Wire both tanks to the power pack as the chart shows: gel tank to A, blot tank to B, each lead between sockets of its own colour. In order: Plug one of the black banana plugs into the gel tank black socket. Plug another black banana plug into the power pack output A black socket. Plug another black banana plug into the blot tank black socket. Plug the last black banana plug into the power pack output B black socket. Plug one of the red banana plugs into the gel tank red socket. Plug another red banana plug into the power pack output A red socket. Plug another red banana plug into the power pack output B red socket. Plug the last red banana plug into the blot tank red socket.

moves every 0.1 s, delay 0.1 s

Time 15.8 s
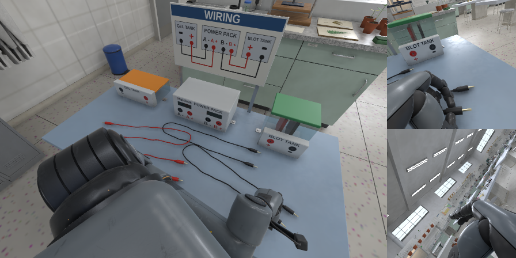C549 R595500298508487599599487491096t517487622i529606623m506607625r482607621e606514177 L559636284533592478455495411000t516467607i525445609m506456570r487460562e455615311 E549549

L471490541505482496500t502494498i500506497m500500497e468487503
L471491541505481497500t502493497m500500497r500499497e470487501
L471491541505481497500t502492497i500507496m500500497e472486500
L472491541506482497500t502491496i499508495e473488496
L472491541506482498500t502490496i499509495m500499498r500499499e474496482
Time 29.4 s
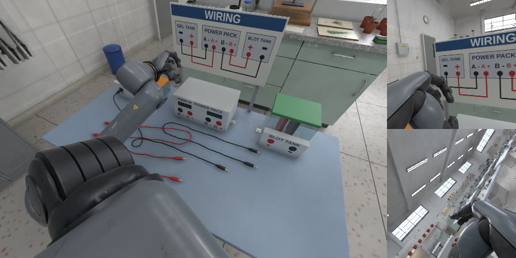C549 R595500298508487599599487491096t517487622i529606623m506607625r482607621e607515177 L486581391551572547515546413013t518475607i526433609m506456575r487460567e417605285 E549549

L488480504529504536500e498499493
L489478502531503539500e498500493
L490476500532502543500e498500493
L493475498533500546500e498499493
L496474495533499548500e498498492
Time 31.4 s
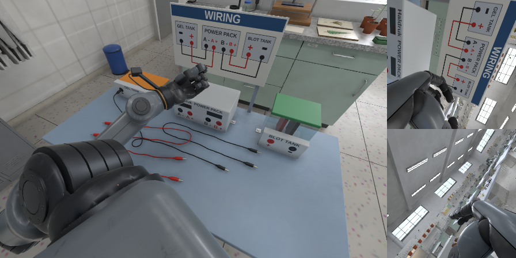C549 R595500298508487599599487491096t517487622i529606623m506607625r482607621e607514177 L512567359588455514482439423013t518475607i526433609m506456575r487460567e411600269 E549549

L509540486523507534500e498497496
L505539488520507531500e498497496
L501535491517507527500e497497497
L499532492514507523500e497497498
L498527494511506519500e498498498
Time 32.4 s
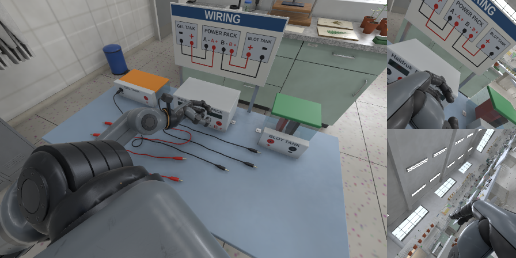C549 R595500298508487599599487491096t517487622i529606623m506607625r482607621e607515177 L515600350594533491498480402013t518475607i526433609m506456575r487460567e410599266 E549549

hold
L506507501501503505500
L512514503501505511500
L515518502502507515500
L514519500503507516500
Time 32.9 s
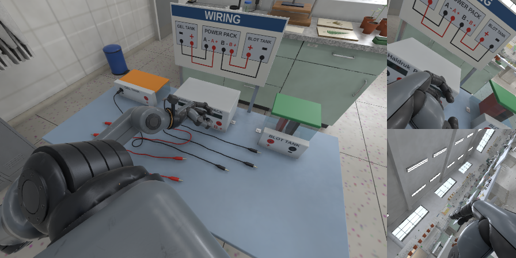C549 R595500298508487599599487491096t517487622i529606623m506607625r482607621e607515178 L517604350590541487495481402013t518475607i526433609m506456575r487460567e410598272 E549549

L511520497504507517500
L509520493504508517500
L507520489504508517500
L504521486505508517500
L500521482506508516500
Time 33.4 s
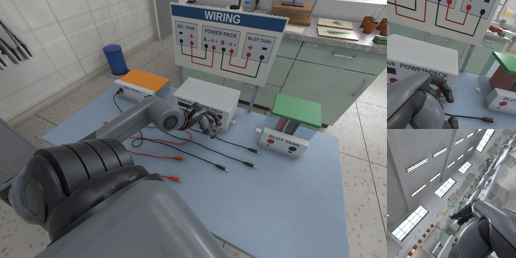C549 R595500298508487599599487491096t517487622i529606623m506607625r482607621e607515177 L522616347570568479486485402013t518475607i526433609m506456575r487460567e409595288 E549549

L497520478506508516500
L494520473506508516500e496493505
L492520471507507515500e496493501
L492517473506506513500e495493499
L493512478504505510500e496494499
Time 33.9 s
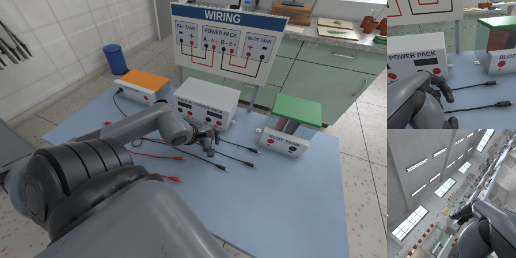C549 R595500298508487599599487491096t517487622i529606623m506607625r482607621e607514177 L519628335544588480476491403013t518475607i526433609m506456575r487460567e407590292 E549549

L496506488502503505500
L498502496
hold
hold
L508507498500501501500
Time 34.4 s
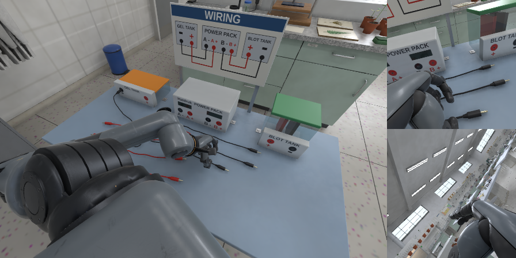C549 R595500298508487599599487491096t517487622i529606623m506607625r482607621e607515177 L517632329535592482472492404013t518475607i526433609m506456575r487460567e406589291 E549549

L515515496
L519520495500501500500
L518522495500501500500
L512520496
L506516497
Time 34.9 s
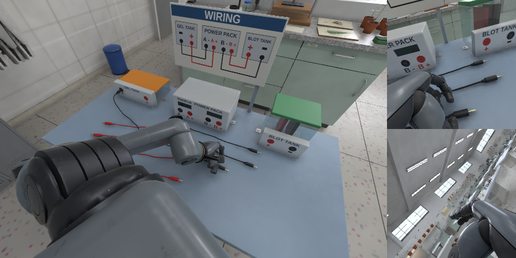C549 R595500298508487599599487491096t517487622i529606623m506607625r482607621e606515177 L524640327534592481470492405013t518475607i526433609m506456575r487460567e412595295 E549549

L502508498
hold
hold
hold
Lt500496500i500505500
hold
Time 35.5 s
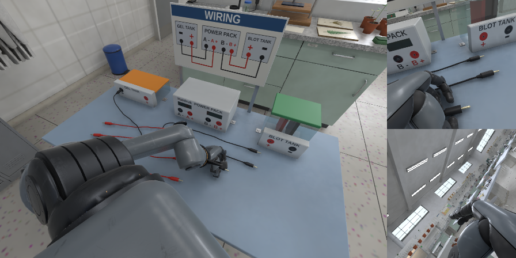C549 R595500298508487599599487491096t517487622i529606623m506607625r482607621e607515177 L526644326534592481470492405013t518474607i526434609m506456575r487460567e413597295 E549549

hold
Lt500497500i500505500
Li499505500
hold
Lt499498500i499505500
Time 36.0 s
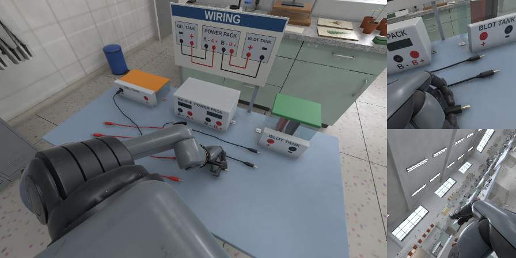C549 R595500298508487599599487491096t517487622i529606623m506607625r482607621e607515177 L526644326534592481470492405004t518469607i525442609m506456575r487460567e413597295 E549549

Lt499497500i499505500
Lt499500500i500501499
Lt500497498i500503497m500500498r500500498
Lt501493497i500506495m500500497r500500497
Lt501491496i499508495
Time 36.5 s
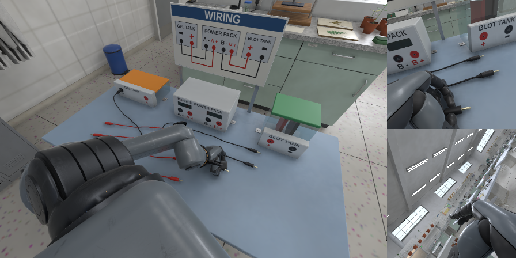C549 R595500298508487599599487491096t517487622i529606623m506607625r482607621e607515177 L526644326534592481470492405002t518469607i525444608m506456574r487460566e413597295 E549549

L499494502499499500500t501494499i500506498m500500497r500500497e501502500
L498483505498497501500t501497500i500503499m500500497r500500497e502502503
L496476511496494502500m500500497e504502506
L493477519494489502500i500504498m500500497r500500497
L491480524491485502500t501496498m500500497
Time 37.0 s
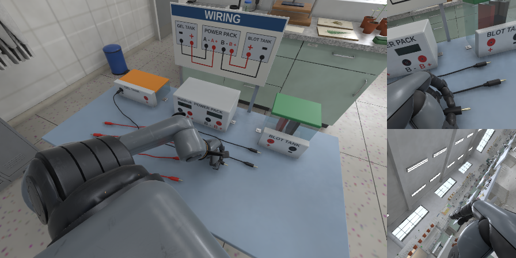C549 R595500298508487599599487491096t517487622i529606623m506607625r482607621e607515177 L524637330534592480477487403001t517468607i525445608m506456569r487460561e414598296 E549549

L489483526490484503500t501495498i499505498m500500497r500500497
L489485526491484503500t501494497i499506497m500500497r500499498
L490486526491484502500t502493497i500507496m500500497r500499498e513507511
L490486526490483501500t502494498i500506497e514508510
L489486526491483500500t502495498i500505497m500499498r500499499e512506511
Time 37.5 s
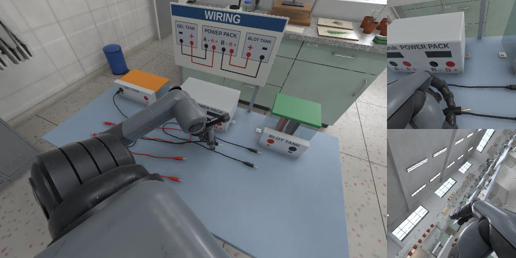C549 R595500298508487599599487491096t517487622i529606623m506607625r482607621e607515177 L519628343538589474508469405001t517468607i525445608m506456565r487459558e420601302 E549549

L488487525492483499500t502496499i500504498e510503510
L487488524493483499500i500503498r500499499e508502508
L486490523494483499500r500499499e503496509
L484491521496482499500e496490509
L482493519498481499500e494491505
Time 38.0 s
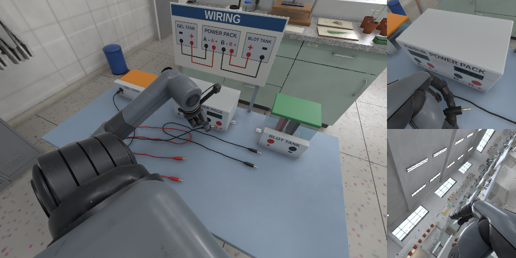C549 R595500298508487599599487491096t517487622i529606623m506607625r482607621e607514177 L512621357548584476536456418002t517468607i525445609m506455563r486458556e424602307 E549549

L482495517499481499500e491489503
L481497515501482500500e489487501
L480498513503482501500e489489498
L479500511504481501500e486486498
L479502509505482502500e485484498
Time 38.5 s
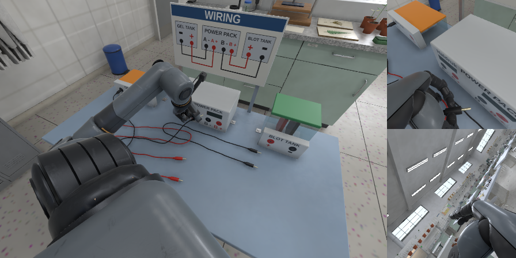C549 R595500298508487599599487491096t517487622i529606623m506607625r482607621e607514177 L501619366554584495562456435002t518468607i525445609m506455563r486457556e419596308 E549549

L479504506507483504500e485480500
L479505504507483505500e484474503
L478506503507483506500e486470506
L478507503507484507500e491469510
L479508503507484508500e494469514
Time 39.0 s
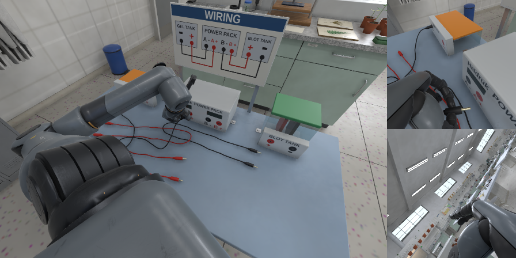C549 R595500298508487599599487491096t517487622i529606623m506607625r482607621e607515177 L489622370544587522584470455002t518468607i525445609m506455563r486457556e411584308 E549549

L479508503506484508500e498470516
L479510503504484508500e503472518
L480513505503484509500e509478521
L485516508500487509500i500504498e514484523
L493519510497492508500e517490523
